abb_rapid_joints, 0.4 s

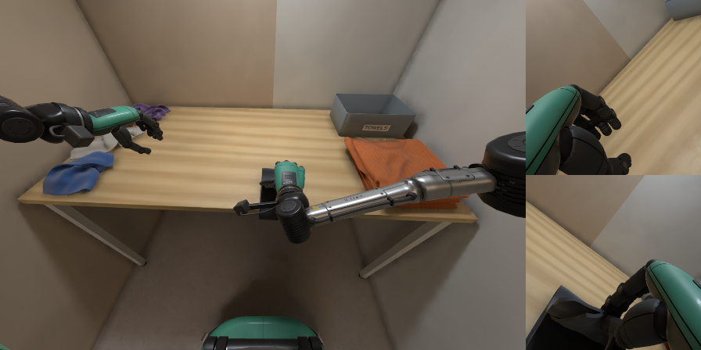R joints 93 34 -115 125 1 -91 112, 496 -52 107, 56 -3 -83, 83 -4 56, 0, tips 16 39 124, 22 53 126, 6 52 126, -12 47 122, -28 49 109. L joints 38 89 -29 119 82 -35 9, 521 295 225, 32 -14 -94, -85 39 -35, 31, tips 15 -24 124, 21 -69 125, 4 -69 125, -13 -70 122, -28 -72 109. Torso joints 246. Base. Head 0 39. Camera 139 0 499, 69 0 -72, 0 -100 0
T_ROB_R: MoveAbsJ [93.0,33.9,-115.4,125.1,1.2,-91.1,111.8], vmax, fine, tool0;
T_ROB_R: g_MoveTo 0.0;
T_ROB_R: Set_thumb [15.6,38.6,124.3];
T_ROB_R: Set_index [21.6,52.6,126.2];
T_ROB_R: Set_middle [6.4,52.4,125.7];
T_ROB_R: Set_ring [-12.3,47.4,121.8];
T_ROB_R: Set_little [-28.0,49.4,109.4];
T_ROB_L: MoveAbsJ [37.9,89.3,-29.3,119.5,81.9,-34.5,9.1], vmax, fine, tool0;
T_ROB_L: g_MoveTo 30.6;
T_ROB_L: Set_thumb [15.3,-23.7,124.1];
T_ROB_L: Set_index [20.6,-69.1,124.9];
T_ROB_L: Set_middle [4.0,-69.5,125.0];
T_ROB_L: Set_ring [-12.8,-69.7,121.9];
T_ROB_L: Set_little [-27.9,-72.2,109.0];
Set_torso [245.8];
Set_base [0.0,0.0,0.0];
Set_head [0.1,39.0];

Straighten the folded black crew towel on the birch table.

T_ROB_R: MoveAbsJ [90.3,32.4,-118.4,124.9,-5.8,-94.9,114.6], vmax, fine, tool0;
T_ROB_R: Set_thumb [21.6,81.4,98.1];
T_ROB_R: Set_index [18.6,25.3,112.0];
T_ROB_R: Set_middle [4.7,38.8,118.2];
T_ROB_R: Set_ring [-12.3,47.3,121.8];
T_ROB_R: Set_little [-27.9,49.3,109.4];
T_ROB_L: g_MoveTo 30.7;
T_ROB_L: Set_thumb [15.3,-23.8,124.1];
T_ROB_L: Set_index [20.6,-69.2,124.8];
T_ROB_L: Set_middle [4.0,-69.4,125.1];
T_ROB_L: Set_ring [-12.8,-69.6,122.0];
